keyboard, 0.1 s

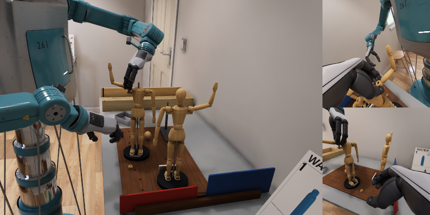R -148 350 623, -11 82 56, 98 0 19, 33, tips 15 23 125, 24 71 126, 6 71 125. L -102 255 849, -25 97 -5, 10 8 99, 13, tips 15 -31 124, 24 -59 125, 7 -59 125. Base. Camera 1333, 2 36 93, 100 -6 0

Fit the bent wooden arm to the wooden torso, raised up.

L> f2 x13
